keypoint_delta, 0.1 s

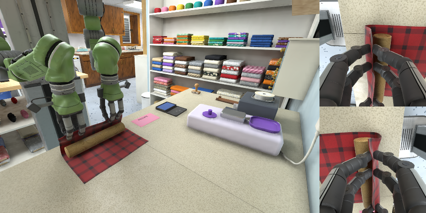R -284 286 415, -6 100 5, -75 -7 65, 0, tips 18 -5 148, 18 8 148, -18 8 148, -18 -6 148. L -188 287 530, -6 100 5, 75 8 -65, 0, tips 18 4 147, 18 -9 148, -18 -9 148, -18 6 148. Base. Camera 358, 1 41 91, 100 -1 0

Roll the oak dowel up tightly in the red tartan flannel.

R529499476477499519478494518t500522488i500470483m500470483r500530483 L530499475478498519479493519t500480489i500530483m500529483r500472483 B500500500
